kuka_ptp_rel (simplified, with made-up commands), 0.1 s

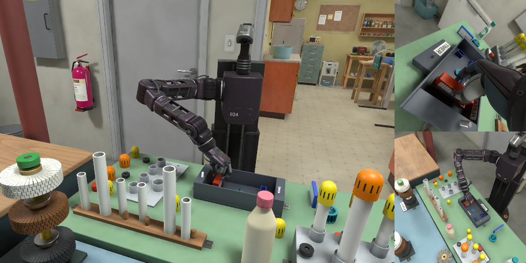R joints 100 49 -113 110 106 -40 -25, 454 -90 953, -2 -3 -100, 25 97 -3, 17, tips 13 23 104, 20 52 106, 5 53 106, -9 36 47, -18 35 43. Torso joints 674. Base. Camera 1281 -122 1451, -93 -6 -37, -8 100 3

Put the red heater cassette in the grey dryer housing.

PTP_REL {A1 -0.32, A2 0.26, A3 -0.04, A4 0.20, A5 -0.32, A6 0.50, A7 -0.13}
GRIP(1.8)
